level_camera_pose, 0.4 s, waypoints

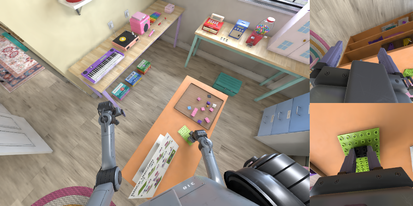R 319 965 87, 0 100 0, -78 0 -63, 30. L -286 772 221, 0 100 0, 92 0 39, 94. Base. Camera 1772, 0 92 40, 100 0 0
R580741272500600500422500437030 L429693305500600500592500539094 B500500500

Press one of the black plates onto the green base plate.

R580743272500600500422500437020 L428693305
